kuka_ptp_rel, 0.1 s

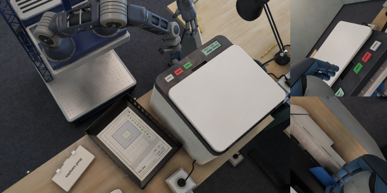R joints -41 49 25 91 96 -52 118, 654 293 110, 98 -2 -17, -17 0 -98, 2, tips 13 32 105, 18 48 105, 3 46 106, -10 48 102. L joints 1 -9 -24 104 15 50 -32, 579 273 410, 0 0 -100, -100 0 0, 81, tips 13 10 103, 18 -89 104, 3 -89 105, -11 -90 102. Torso joints 508. Camera 998 -248 1247, -28 26 -92, 56 83 6

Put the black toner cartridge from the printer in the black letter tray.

R: PTP_REL {A1 -0.33, A2 -0.50, A3 0.08, A4 0.98, A5 -0.06, A6 -0.21, A7 0.84}
R: GRIP(0.0)
R: SET_thumb({thumb_x 1.0, thumb_y 8.8, thumb_z -4.8})
R: SET_index({index_x -0.5, index_y -6.9, index_z -2.4})
R: SET_middle({middle_x -0.1, middle_y -4.5, middle_z -2.1})
R: SET_ring({ring_x -0.1, ring_y -2.1, ring_z -0.1})
